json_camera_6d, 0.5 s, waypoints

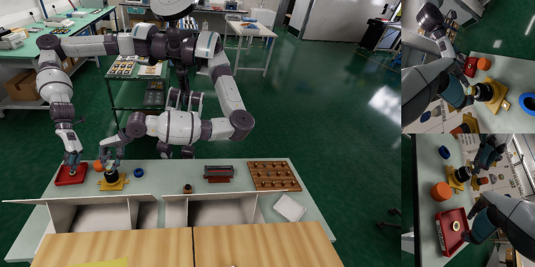R -611 148 964, -36 89 27, 75 45 -49, 23, tips 21 28 153, 22 89 155, 9 54 92. L -406 144 919, -22 96 20, 94 26 -20, 13, tips 21 -36 153, 23 -82 154, 9 -56 79. Camera 826, 7 -78 -62
{"right": {"position": [-0.611, 0.148, 0.964], "rotation": [0.553, -0.025, 0.833, 0.751, 0.448, -0.485], "gripper": 0.023, "thumb": [0.021, 0.028, 0.153], "index": [0.022, 0.089, 0.155], "middle": [0.009, 0.054, 0.092]}, "left": {"position": [-0.406, 0.144, 0.919], "rotation": [0.246, -0.140, 0.959, 0.945, 0.257, -0.205], "gripper": 0.013, "thumb": [0.021, -0.036, 0.153], "index": [0.023, -0.082, 0.154], "middle": [0.009, -0.056, 0.079]}}

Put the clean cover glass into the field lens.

{"right": {"position": [-0.612, 0.148, 0.964], "rotation": [0.553, -0.025, 0.833, 0.751, 0.448, -0.485], "gripper": 0.023, "thumb": [0.021, 0.028, 0.153], "index": [0.022, 0.089, 0.155], "middle": [0.009, 0.055, 0.092]}, "left": {"position": [-0.406, 0.148, 0.922], "rotation": [0.246, -0.140, 0.959, 0.945, 0.256, -0.205], "gripper": 0.000, "thumb": [0.023, -0.047, 0.151], "index": [0.024, -0.072, 0.153], "middle": [0.009, -0.056, 0.079]}}
